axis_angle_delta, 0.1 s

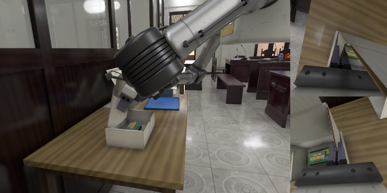R 451 -89 935, 82 -6 -57, -9 -100 -3, 2. L 476 124 951, 50 3 -86, 11 -99 3, 2. Base. Camera 225 758 1172, 23 -94 -26, -97 -23 -3

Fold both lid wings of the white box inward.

right position: -1.7 0.0 -2.9; rotation: 0.00 -1.00 0.00 15.0; gripper: 0.3
left position: -2.4 0.0 -2.3; rotation: 0.03 -1.00 -0.03 15.3; gripper: 0.4
